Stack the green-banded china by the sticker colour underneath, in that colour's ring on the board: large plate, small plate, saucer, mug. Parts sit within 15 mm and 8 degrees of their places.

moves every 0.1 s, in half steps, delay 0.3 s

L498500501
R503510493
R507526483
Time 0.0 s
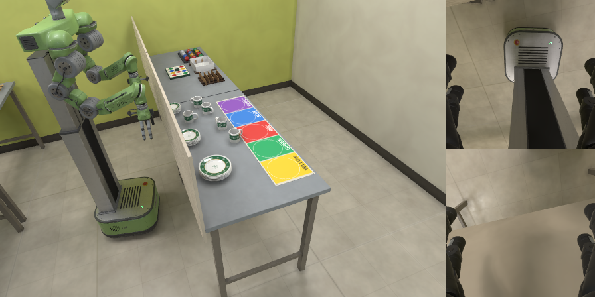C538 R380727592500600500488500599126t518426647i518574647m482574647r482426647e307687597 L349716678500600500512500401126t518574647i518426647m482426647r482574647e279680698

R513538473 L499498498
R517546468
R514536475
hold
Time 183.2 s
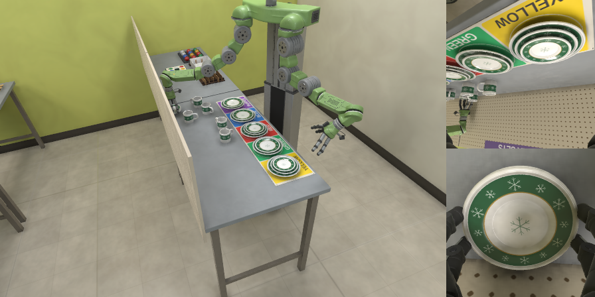C538 R388768728500600500543500410108t518438647i518562647m482562646r482438647e464694728 L608738558435574514479500402126t519601627i518398629m482398628r482602629e611684615

R501498502t500507503i500487503m500484503r500514503
Rt500508501i500488502m500486502
Rt500507501r500515502
hold
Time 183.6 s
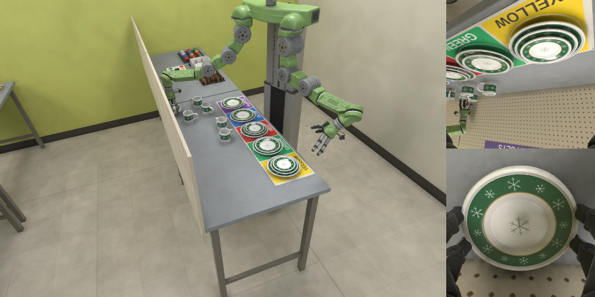C538 R388768728500600500543500410106t518437648i518559647m482560647r482438647e464694728 L609738558435574514479500402126t519601627i518398629m482398628r482602629e611684615

hold
R501490502
R501480502
R501466502
R506456501500498500500
R514444500496494498500
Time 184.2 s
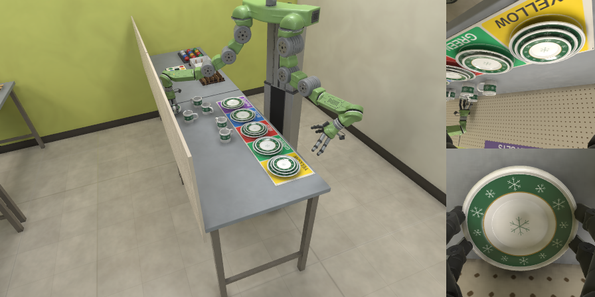C538 R388767728500600500543500410106t519438648i518559647m482560647r482438647e464694728 L608738558435574514479500402126t519601627i518398629m482398628r482602629e611684615

R529440496493486493500
R545446495490480490500
R557460494488474487500
R563470492486472483500
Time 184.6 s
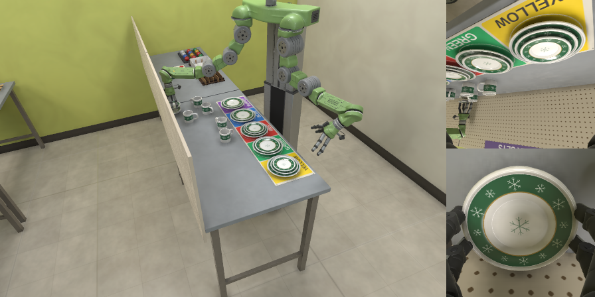C538 R389758728500600499544499410106t519438648i518559647m482560647r482438647e466694729 L608738558435574514479500402126t519601627i518398629m482398628r482602629e611684615

R563474492483470483500
R563476492482470486500
R563476492482470486500
R563474492482472486500
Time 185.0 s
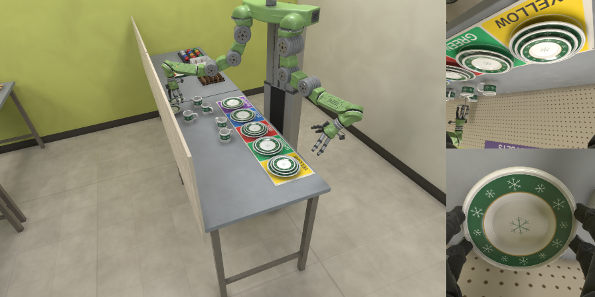C538 R400749726509599491559487420106t519438648i518559647m482560647r482438647e471694730 L609738558435574514479500402126t519601627i518398629m482398628r482602629e611684615

R563474492481472487500
R561478493479474488500
R555480495482476488500
R535488497488484494500
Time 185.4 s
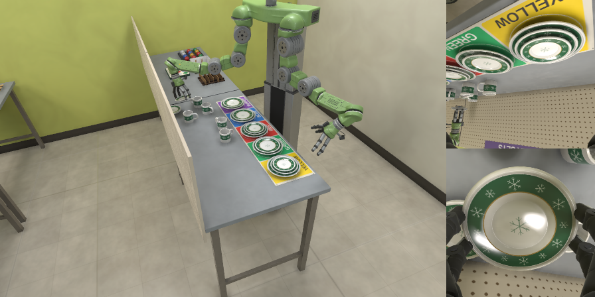C538 R415743723523595481574470440106t519438648i518559647m482560647r482438647e478690731 L608738558435574514479500402126t519601627i518398629m482398628r482602629e611684615

R513496501495494496500
hold
hold
hold
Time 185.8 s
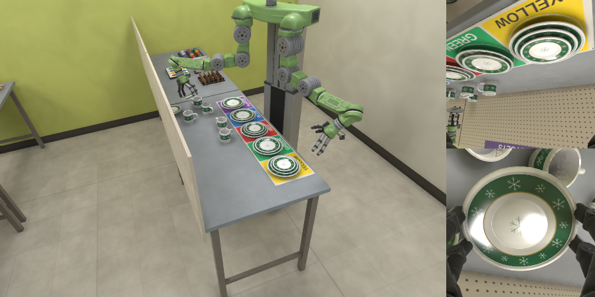C538 R424740722530592475580461454106t519438648i518559647m482560647r482438647e482686732 L609738558435574514479500402126t519601627i518398629m482398628r482602629e611684615

hold
R504498502
R504500502
hold
